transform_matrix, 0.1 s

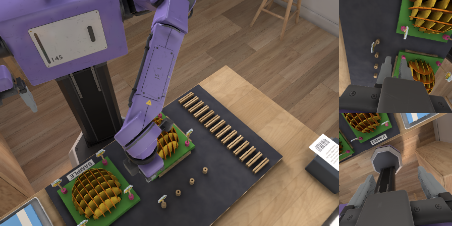R 340 -200 302, 0 0 -100, 0 -100 0, 94. L 560 46 155, -2 2 -100, -97 -23 1, 20. Base. Camera 847 -24 847, -51 24 -82, 44 90 -1
right matrix: 1.000 -0.002 0.002 0.340 -0.002 -1.000 0.000 -0.200 0.002 0.000 -1.000 0.302; gripper: 0.094
left matrix: 0.234 -0.972 -0.018 0.560 -0.972 -0.234 0.022 0.046 -0.026 0.012 -1.000 0.155; gripper: 0.020
base: 0.000 0.000 0.000

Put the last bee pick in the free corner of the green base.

right matrix: 1.000 -0.002 0.001 0.340 -0.002 -1.000 0.000 -0.199 0.001 0.000 -1.000 0.302
left matrix: 0.234 -0.972 -0.009 0.609 -0.972 -0.234 0.033 0.055 -0.034 0.001 -0.999 0.143
